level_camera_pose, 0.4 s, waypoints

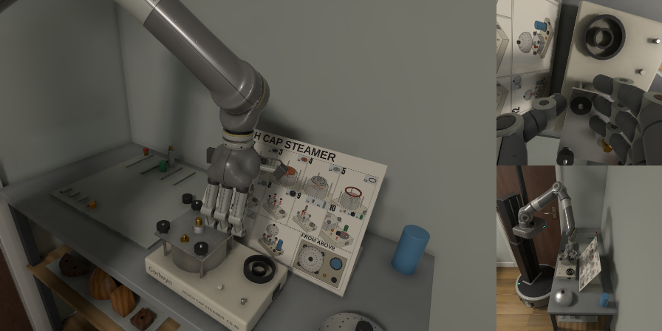R -5 402 536, 0 100 0, -38 0 -92, 34, tips 0 -28 176, 30 25 177, 0 29 178, -30 25 177. Base. Camera 1342, 3 45 89, 100 -7 0
R499601384500600500462500408034t500500500i500500500m500500500r500500500 B500500500

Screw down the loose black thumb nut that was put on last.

R499600384500600500471500404035t500498500i500503501m500499500r500502501
